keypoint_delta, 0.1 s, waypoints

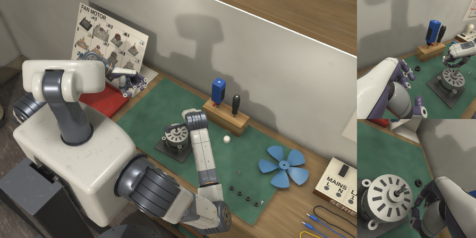R 17 1192 846, 9 100 4, -21 -2 98, 0, tips 18 34 107, 19 53 107, 7 44 67, -10 41 60, -21 40 54. L -194 1103 960, 39 71 -59, -84 0 -55, 22, tips 16 -21 106, 17 -72 108, 7 -43 74, -10 -40 66, -21 -39 60. Base. Camera 2085, -2 80 60, 100 2 0

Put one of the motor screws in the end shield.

R500507499t500503499i500499499r500500499l500500500 L501499498496502501504501506i500499500m500500499r500500500l500500500 B500500500
